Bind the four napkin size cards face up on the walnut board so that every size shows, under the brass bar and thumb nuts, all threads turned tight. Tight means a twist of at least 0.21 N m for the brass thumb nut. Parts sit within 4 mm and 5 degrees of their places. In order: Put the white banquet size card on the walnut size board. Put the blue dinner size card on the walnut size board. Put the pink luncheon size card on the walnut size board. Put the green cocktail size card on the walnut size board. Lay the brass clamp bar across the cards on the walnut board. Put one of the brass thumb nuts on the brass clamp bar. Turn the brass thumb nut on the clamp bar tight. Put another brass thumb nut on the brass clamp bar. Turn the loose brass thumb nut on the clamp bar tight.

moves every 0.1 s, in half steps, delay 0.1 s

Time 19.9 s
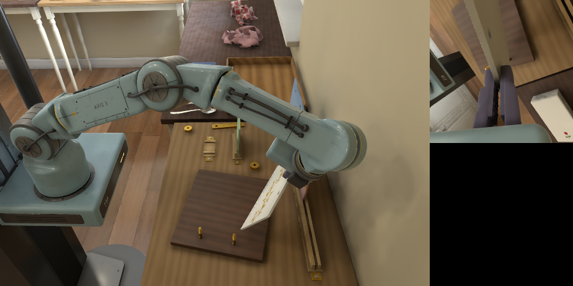C540 R535637381481584551579544457004e475583394

R445546509536538526500
R442554500535536527500
R439562498535534527500
R436568498535536527500
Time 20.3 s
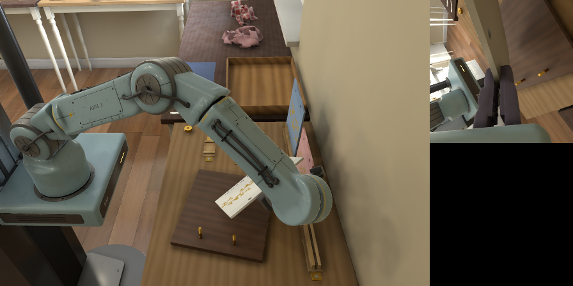C540 R523648382484563576554570454004e473581390

R438570499535538527500
R439572500533538526500
R441574502532540524500
R442572503532540524500
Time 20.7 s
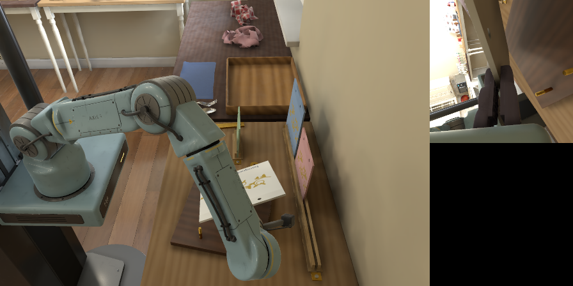C540 R509664382499538592525590463004e473587383

R442570500532538524500
R446562499529534522500
R455554499525528518500e500552465
R473538499514516511500
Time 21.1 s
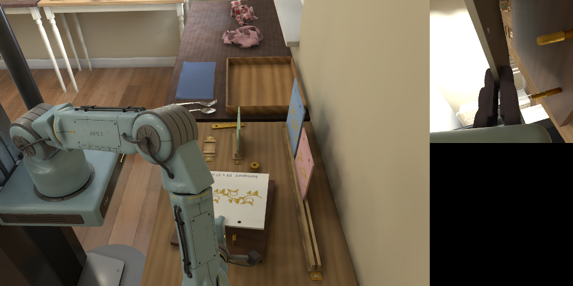C540 R497678382521518596500598481004e473598374

R490524499507506504500
R497512500
hold
hold
